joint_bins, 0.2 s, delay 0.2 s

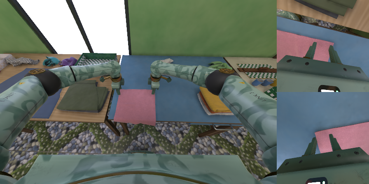R joints 79 15 -98 61 106 -85 -15, 549 -108 817, -3 0 -100, -100 3 3, 42. L joints 79 21 -97 68 105 -87 -17, 540 139 825, -2 1 -100, 100 -3 -2, 42. Torso joints 344. Base. Head 0 54. Camera 137 0 1370, 58 0 -81, 0 -100 0

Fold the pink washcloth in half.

128 128 128 128 128 128 128 97 128 128 128 127 128 128 127 97 128 128 128 128 128 128
